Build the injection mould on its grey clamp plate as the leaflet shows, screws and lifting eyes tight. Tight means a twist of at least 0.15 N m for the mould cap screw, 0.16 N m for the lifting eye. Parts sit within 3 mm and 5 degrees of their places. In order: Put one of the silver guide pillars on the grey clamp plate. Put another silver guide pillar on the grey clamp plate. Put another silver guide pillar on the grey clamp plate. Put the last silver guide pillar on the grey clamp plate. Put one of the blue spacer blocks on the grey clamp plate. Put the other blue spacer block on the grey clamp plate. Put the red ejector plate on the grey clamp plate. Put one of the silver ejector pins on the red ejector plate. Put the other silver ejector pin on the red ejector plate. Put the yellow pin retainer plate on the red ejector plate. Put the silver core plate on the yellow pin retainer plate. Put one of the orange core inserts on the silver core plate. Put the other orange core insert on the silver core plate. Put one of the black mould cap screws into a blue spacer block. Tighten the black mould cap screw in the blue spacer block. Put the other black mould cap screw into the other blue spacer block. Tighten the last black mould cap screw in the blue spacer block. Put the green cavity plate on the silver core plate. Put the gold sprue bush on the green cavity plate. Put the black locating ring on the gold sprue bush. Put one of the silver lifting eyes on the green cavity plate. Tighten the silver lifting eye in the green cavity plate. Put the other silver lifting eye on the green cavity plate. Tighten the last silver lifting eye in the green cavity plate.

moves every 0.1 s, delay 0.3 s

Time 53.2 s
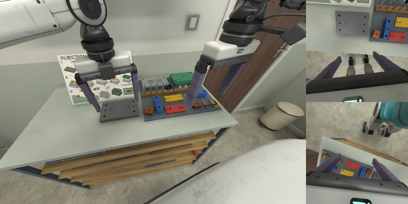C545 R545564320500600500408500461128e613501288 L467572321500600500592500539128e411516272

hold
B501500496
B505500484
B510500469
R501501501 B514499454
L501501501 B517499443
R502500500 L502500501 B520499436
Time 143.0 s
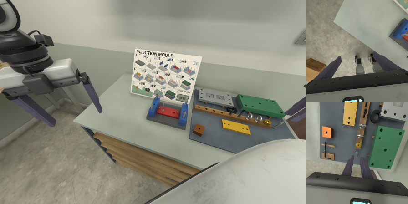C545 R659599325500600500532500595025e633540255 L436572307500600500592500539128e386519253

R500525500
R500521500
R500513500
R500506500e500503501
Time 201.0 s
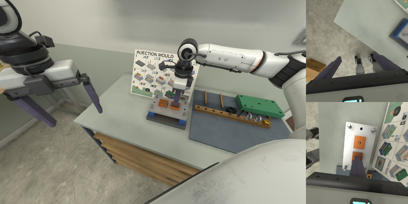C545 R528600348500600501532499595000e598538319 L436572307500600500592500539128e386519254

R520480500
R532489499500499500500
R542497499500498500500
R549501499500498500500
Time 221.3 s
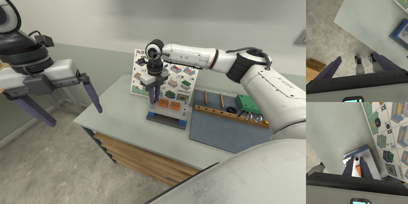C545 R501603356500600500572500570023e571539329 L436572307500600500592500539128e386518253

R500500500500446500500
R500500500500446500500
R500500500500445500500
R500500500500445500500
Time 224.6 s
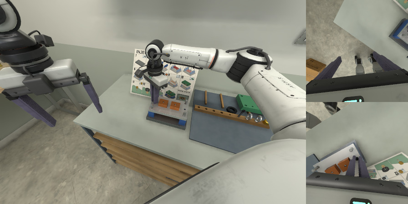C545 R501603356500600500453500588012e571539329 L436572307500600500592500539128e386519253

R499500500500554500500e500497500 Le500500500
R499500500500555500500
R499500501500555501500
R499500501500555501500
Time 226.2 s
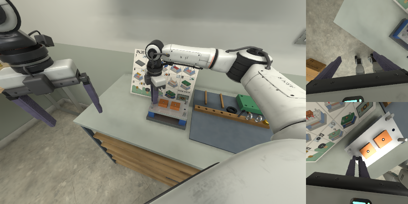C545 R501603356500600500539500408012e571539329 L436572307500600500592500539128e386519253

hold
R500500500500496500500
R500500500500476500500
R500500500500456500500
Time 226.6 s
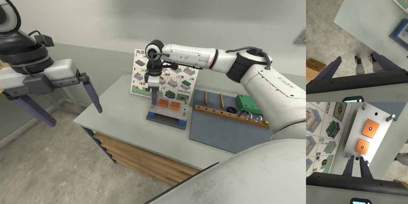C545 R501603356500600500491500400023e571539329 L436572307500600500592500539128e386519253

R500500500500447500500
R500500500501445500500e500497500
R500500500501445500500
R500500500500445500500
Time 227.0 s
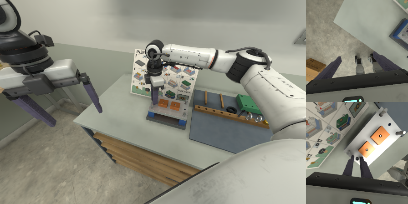C545 R501603356500600500525500403023e571539329 L436572307500600500592500539128e386519253

R500501500500446500500
R500500500500446500500
R500500500500445500500
R500500500500445500500
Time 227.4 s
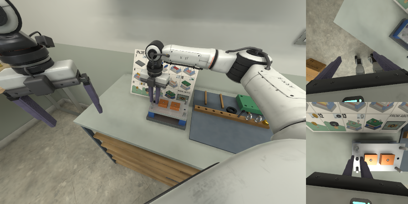C545 R501604357500600500589500454023e571539329 L436572307500600500592500539128e386519253

R500500500500445500500
R500500500500445500500
R500500500500446500500
R500500500500446500500
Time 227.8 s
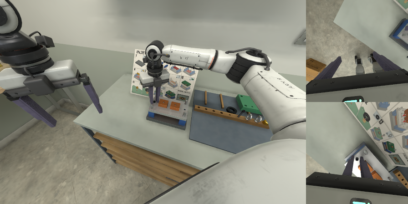C545 R501604356500600500590500544023e571540329 L436572307500600500592500539128e386519253

R500500500500445500500e501497500 Le500500499
R500500500500445500500
R500499500500445500500
R500500500500445500500
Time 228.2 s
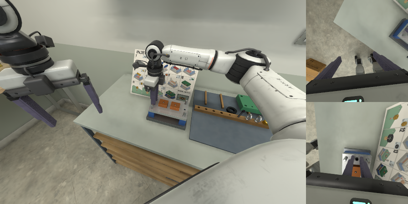C545 R501604356500600500527500596023e571540329 L436572307500600500592500539128e386519253

R500500500500446500500
R500500500500446500500
R500500500500445500500
R500500499500445500500
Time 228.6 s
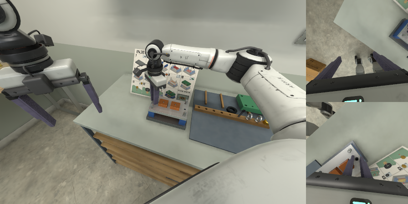C545 R501603356500600500447500585023e571539329 L436572307500600500592500539128e386518253

R500500499500445500500
R500500500500446500500e501497499
R500500501500446500500
R500500501500445500500
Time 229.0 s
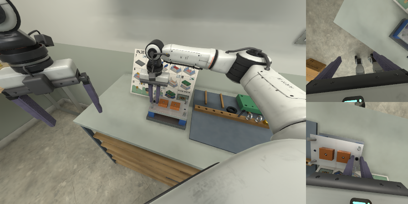C545 R501603356500600500404500528023e571540329 L436572307500600500592500539128e386518253

R500500500501445500500
R500500500501449500477
R500500500500469500500
R500500500500489500500
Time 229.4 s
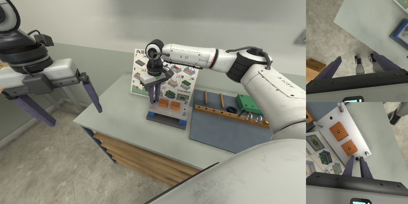C545 R501603356500600500421500439023e571539329 L436572307500600500592500539128e386518253

hold
hold
hold
hold
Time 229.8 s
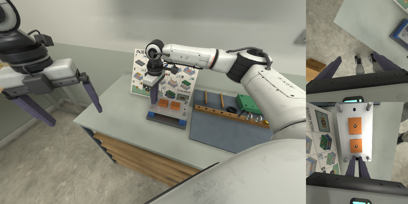C545 R501603356499600500450500413012e571539329 L436572307500600500592500539128e386518253

hold
R500500500500524500500
R500500500500547500500
R500500500500554500500
R500500500500554500500e499497500
R500500500499554500500
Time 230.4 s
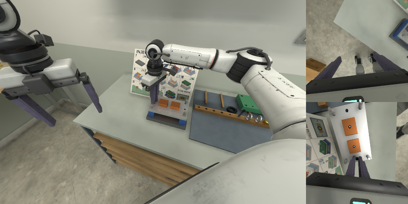C545 R501603356500600500430500429012e571539329 L436572307500600500592500539128e386518253

R500500499499555500500
R500500499500555500500
R499500499500554500500
R499500499500554500500
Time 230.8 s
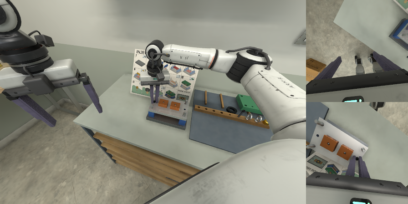C545 R501603357500600500400500503012e571539329 L436572307500600500592500539128e386518253

R499500500500555500500
R499500500500555501500e501497499
R499500500500555501500
R499500500500554501500
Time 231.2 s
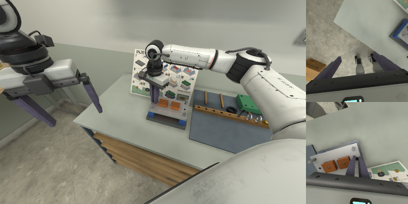C545 R501603356500600500435500576012e571540329 L436572307500600500592500539128e386518253

R499500500500554500500
R499500500500555500500
R499500500500555501500
R499500501500555501500
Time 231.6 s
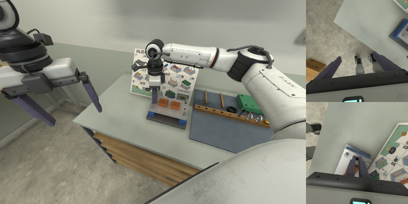C545 R501603356500600500513500599012e571538329 L436571307500600500592500539128e386518253

R499500501500555500500
R499500501500554500500
R499500501501554500500
R499500501501555500500e500498500
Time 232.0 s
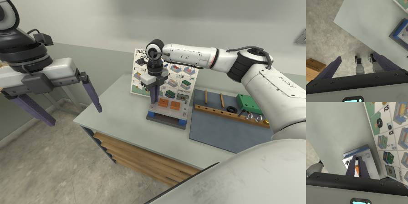C545 R501603356500600500582500557012e571539329 L436571307500600500592500539128e386518253

R499500501500555500500
R500500501500555500500
R500500501500555500500
R500500501500555500500
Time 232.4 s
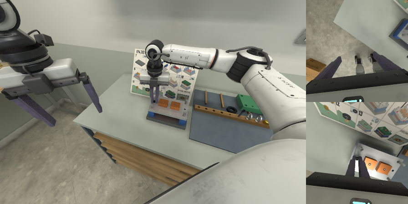C545 R501603356500600500597500478012e571539329 L436572307500600500592500539128e386518253

R500500501500555500500e502497499
R500500501500554500500
R500500501500551500511
R500500500500532500500
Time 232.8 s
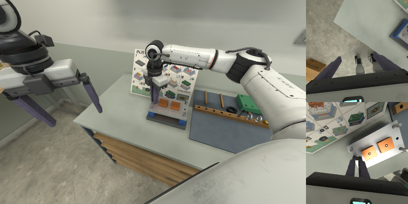C545 R501603356500600500557500418012e571539329 L436572307500600500592500539128e386518253

hold
hold
hold
R500501500500500500500
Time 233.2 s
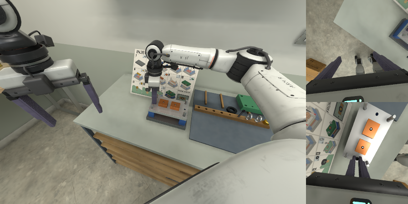C545 R501603356500600500491500400012e571539329 L436572307500600500592500539128e386518253

R500501500500496500500
R500500500500477500500
R500500500500456500500
R500500500501447500500
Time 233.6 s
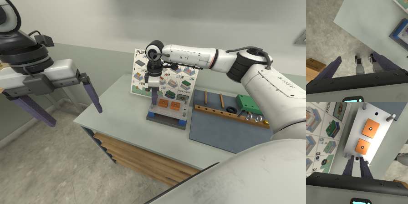C545 R501604356500600500492500400023e571539329 L436572307500600500592500539128e386518253

R500500500501446500500
R500500500500446500500
R500500500500445500500
R500500500500445500500
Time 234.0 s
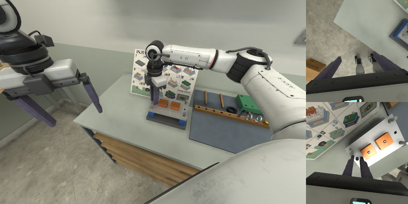C545 R501604356500600500545500411023e571539329 L436572307500600500592500539128e386518253

R500500500500445500500
R500500500500445500500e500496500 Le500501500
R500500500501446500500
R500499500501446500500
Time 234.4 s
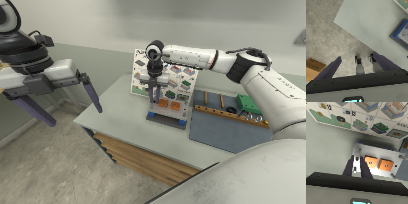C545 R501604356500600500599500484023e571540329 L436572307500600500592500539128e386518253

R500500500500445500500
R500500500500445500500
R500500500500445500500
R500500500500445500500
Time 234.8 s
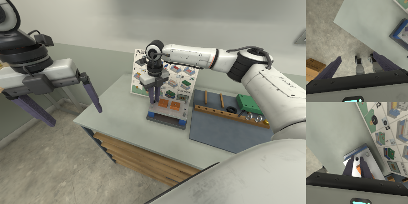C545 R501603356500600500579500562023e571539329 L436572307500600500592500539128e386518253

R500500500500446500500
R500500500500446500500
R500500500500445500500
R500500500500445500500
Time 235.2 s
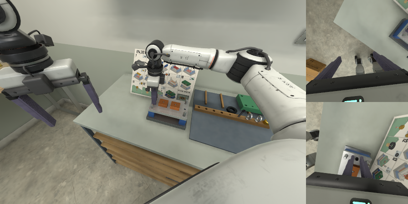C545 R501603356500600500507500600023e571539329 L436572307500600500592500539128e386518253

R500500500500445500500e500497499
R500500500500446500500
R500500500501446500500
R500501500501445500500
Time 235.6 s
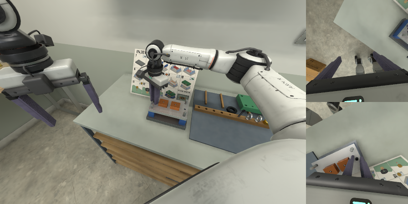C545 R501603356500600500430500572023e571540329 L436572307500600500592500539128e386518253

R500500500500445500500
R500500500500445499500
R500500500500446499500
R500500500500446500500
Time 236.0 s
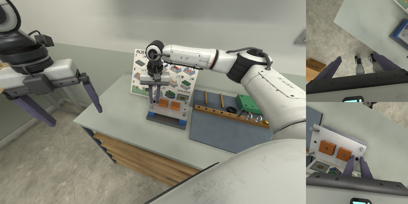C545 R501604356499600500400499507023e571539329 L436572307500600500592500539128e386518253

R500500500500449500477
R500500500500468500500
R500500500500489500500
hold
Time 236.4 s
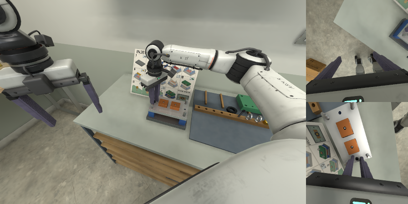C545 R501603356500600500434500425023e571540329 L436572307500600500592500539128e386518253

hold
hold
R500500500500523500500e500497501
R500500500500546500500
R500500500500554500500
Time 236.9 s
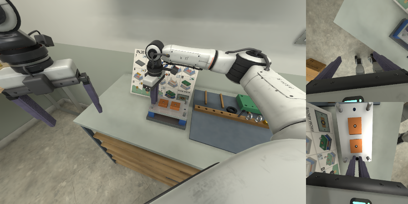C545 R501603356500600500450500414011e571540329 L436572307500600500592500539128e386518253

R500500500500555500500
R500500500500555500500
R500500500500555500500
R500500500500554500500e500498501
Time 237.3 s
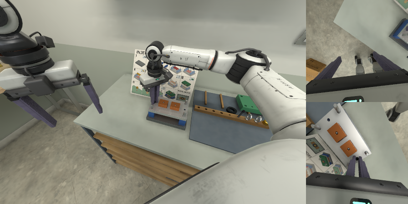C545 R501604356500600500407500462011e571540329 L436573307500600500592500539128e386519253

R500500500500554500500
R499500500500555500500
R499500500500555500500
R499500500500555501500
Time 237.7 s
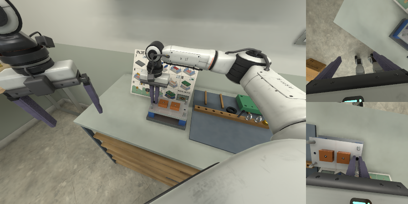C545 R501604356500600500410500543011e571540329 L436573307500600500592500539128e386519253

R499500500500555501500e501497500 Le501500500
R499500500500554501500
R499499500500554500500
R499499500500555500500
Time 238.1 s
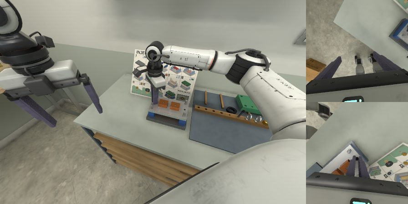C545 R501604356500600500462500593011e571540329 L436573307500600500592500539128e386519253

R499499500500555501500
R499499500500555501500
R499499501500555500500
R499499501500554500500
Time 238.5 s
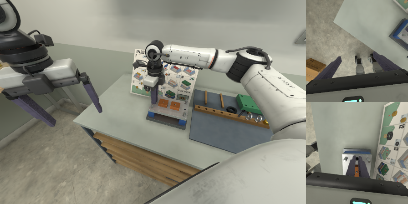C545 R501604356500600500543500590011e571539329 L436572307500600500592500539128e386518252

R499499501501554500500
R499499501501555500500e502497499
R499499501500555500500
R500499500500555501500
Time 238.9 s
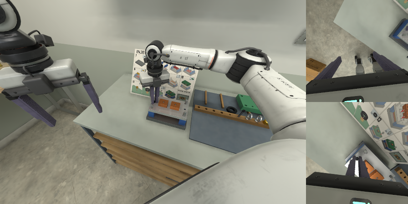C545 R501604356500600500598500519011e571539329 L436572307500600500592500539128e386518253

R499499499500556500500
R499499500500555500500
R499499500500555500500
R500500500500555501500
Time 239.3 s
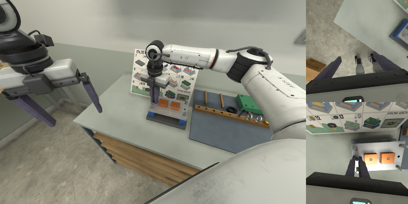C545 R501604356500600500580500440012e571539329 L436572307500600500592500539128e386518252

R500500501500552500511e502497499
R500500501500533500500
R500500500
hold
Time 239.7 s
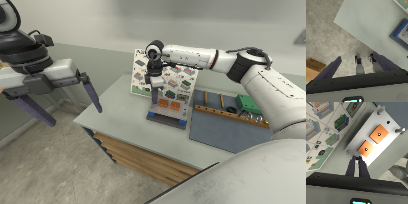C545 R501603356500600500521500402013e571539329 L436572307500600500592500539128e386518253

R501500500500499500500
R500500500500491500500
R500500500500483500477
R500500500500487499500
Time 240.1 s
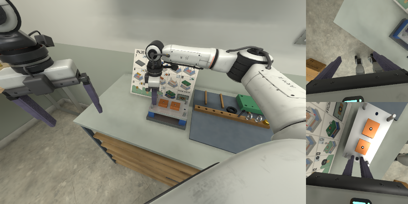C545 R501604356500600501492500400023e571539329 L436572307500600500592500539128e386518253

hold
hold
hold
hold
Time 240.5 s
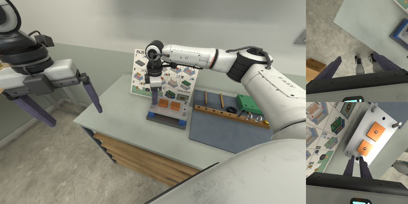C545 R501604356500600500509500400012e571539329 L436572307500600500592500539128e386518253

hold
R500500500500504500500
R500500500500507500500
R500500500500506501500
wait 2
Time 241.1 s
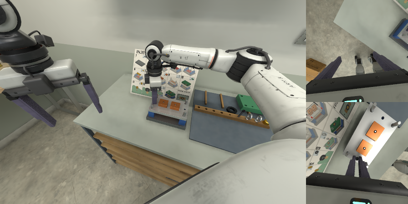C545 R501604356500600500505500400012e571539329 L436572307500600500592500539128e386518253

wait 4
R500500500500500499513
hold
R500500500500500500500
hold
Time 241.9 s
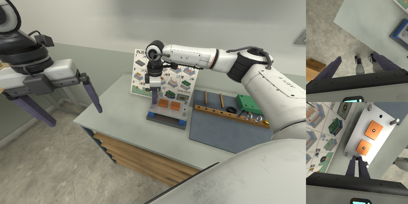C545 R501604356499600500501500400012e571539329 L436572307500600500592500539128e386518253

hold
hold
hold
hold
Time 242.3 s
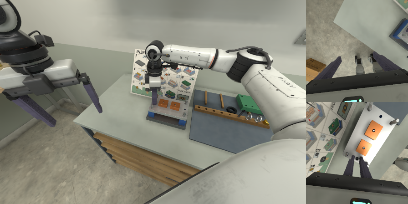C545 R501604356500600500501500400025e571539329 L436572307500600500592500539128e386518253

R500494500
R501487500
R505479500500498500500
R512475499500495500503
R524481497500491500500
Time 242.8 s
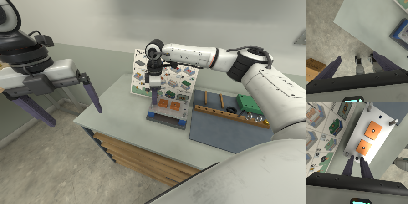C545 R501602356500600500501500400025e571538329 L436572307500600500592500539128e386518252

R534491495500487500500
R542497494500484500500
R546499494499483500503
R547500494499482499500
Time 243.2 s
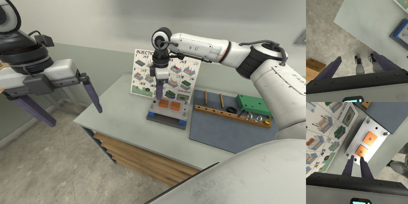C545 R507594356500600501509501400025e576535328 L436572307500600500592500539128e386518253

R547501494500482499500
R547501494500482500500
R547500494499482500500
R547500494499482499500
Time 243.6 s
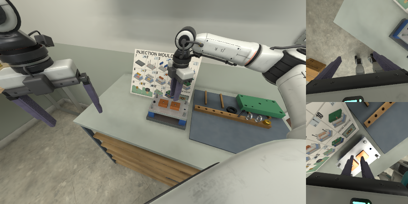C545 R529593353500600501538501407028e593536320 L436572307500600500592500539128e386518252

R547500494500482499500
R547502494500482499500
R548503494500482499500
R547504494500482500500
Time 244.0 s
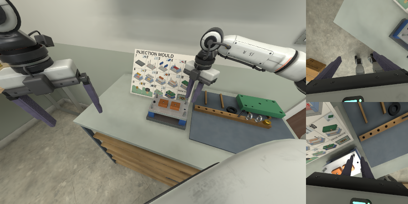C545 R550593350500600500561500421028e609538309 L436572307500600500592500539128e386518252

R547505494500482500500
R547505494500482499500
R547504494500482499500
R547504494500482500500
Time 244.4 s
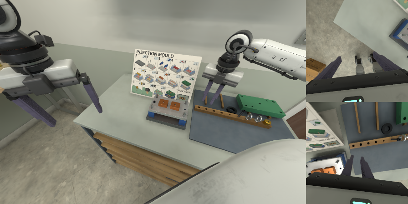C545 R568594347499600501578501438028e621539295 L436572307500600500592500539128e386518252

R547505494500482500500e512503473
R547505494500482499500e509504476
R547504495500482499500e508503478
R543503495500483499500e506501481
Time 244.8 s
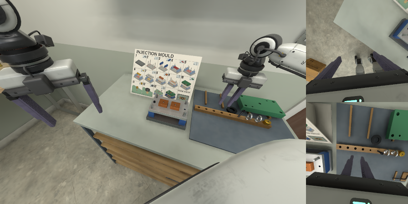C545 R592596344499600500594501465028e628539280 L436572307500600500592500539128e386518253

R538504495500485499500e504501485
R527503496500490500500e502500490
R517501498500494500500e501500495
R508500499500497499500e501500498
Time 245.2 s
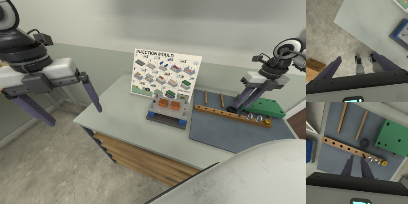C545 R611598341500600500600500490028e631540270 L436571307500600500592500539128e386518253

Re500500500
hold
hold
hold
